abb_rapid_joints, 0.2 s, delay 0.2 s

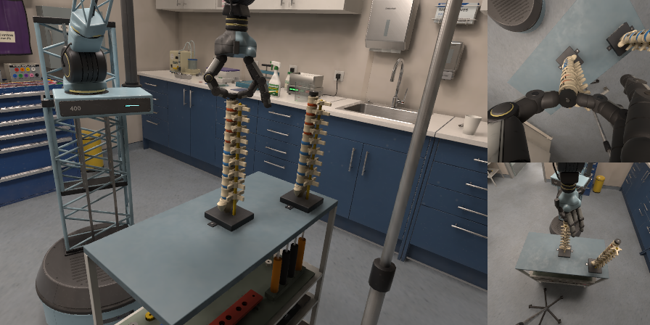R joints -12 31 19 85 -11 66 -29, 709 312 390, 0 0 -100, 46 89 0, 23, tips 0 -26 157, 30 95 176, 0 21 159, -30 95 176. Torso joints 571. Camera 1521 -140 557, -79 49 -36, 50 86 6
MoveAbsJ [-12.3,30.8,19.5,85.3,-10.7,65.9,-29.2], vmax, fine, tool0;
g_MoveTo 23.3;
Set_thumb [0.0,-25.7,157.4];
Set_index [30.3,95.1,175.9];
Set_middle [0.0,20.9,159.1];
Set_ring [-30.3,95.2,175.8];
Set_torso [570.7];

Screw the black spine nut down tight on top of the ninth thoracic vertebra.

MoveAbsJ [-18.4,30.0,10.2,85.4,-5.3,65.1,9.1], vmax, fine, tool0;
g_MoveTo 8.4;
Set_thumb [0.0,-15.6,153.1];
Set_index [30.3,94.9,176.0];
Set_middle [0.0,6.5,152.3];
Set_ring [-30.3,94.9,175.9];
